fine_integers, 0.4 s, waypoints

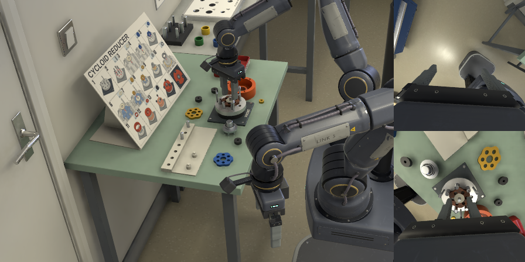R 471 -192 79, 0 0 -100, 86 -51 -1, 36. L 202 461 200, 0 0 -100, 47 -88 0, 110. Base. Camera -10 1367 1186, 29 -74 -61, -95 -30 -9
47146,-19160,7923,-27257,-15499,16,3576,20238,46062,20016,30429,7658,22,11000,0,0,0

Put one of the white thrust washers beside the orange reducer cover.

47132,-19172,6140,-27257,-15514,-9,3576,20206,46070,20013,30426,7658,12,11000,8,-4,-3
